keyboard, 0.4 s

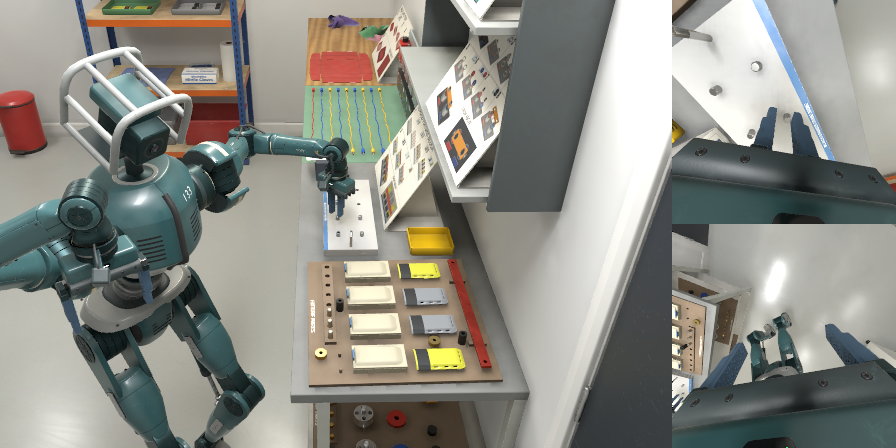R -366 692 760, 1 100 0, -80 1 -60, 110. L 10 1021 1578, 1 100 0, -78 0 63, 22. Base. Camera 1094, 1 56 83, 100 -1 0

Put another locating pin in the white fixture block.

L> a5 r1 s96 q13 z4
